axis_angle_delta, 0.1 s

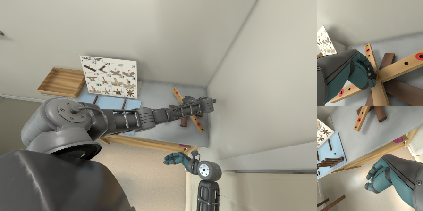R 252 79 172, -87 36 -33, 46 37 -80, 10, tips 15 34 125, 21 59 125, 4 59 125, -12 60 122. L 580 312 92, 0 0 -100, 9 -100 0, 25, tips 15 -29 124, 24 -69 125, 6 -70 125, -10 -40 64. Base. Head 61 62. Camera 192 56 879, 23 41 -88, 87 -49 0

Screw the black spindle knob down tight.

right position: -0.1 0.0 0.0; thumb: 0.0 0.0 -0.1; index: 0.0 0.0 0.0; middle: 0.0 0.0 0.0; ring: 0.0 0.0 0.0
left position: -0.1 0.0 -0.2; rotation: 0.01 0.02 -1.00 22.0; gripper: 0.9; thumb: 0.3 -2.5 -1.0; index: -0.2 1.4 -0.4; middle: 0.1 1.3 -0.5; ring: 0.0 0.0 -0.3
head: -0.1 0.0
